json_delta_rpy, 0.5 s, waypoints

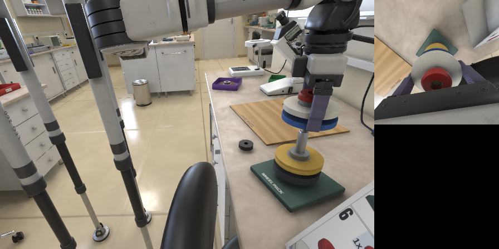R 525 -498 951, 0 0 -100, -64 -77 0, 99. Base. Camera 176 -765 1140, 26 84 -47, 94 -34 -8

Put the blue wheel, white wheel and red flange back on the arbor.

{"arm": {"position": {"x": 0.1, "y": 1.1, "z": -29.2}, "rotation": {"roll": -0.1, "pitch": -0.1, "yaw": 0.0}, "grip": 0.81}, "base": {"forward": -0.1, "left": 0.0, "turn_left": 0.0}}
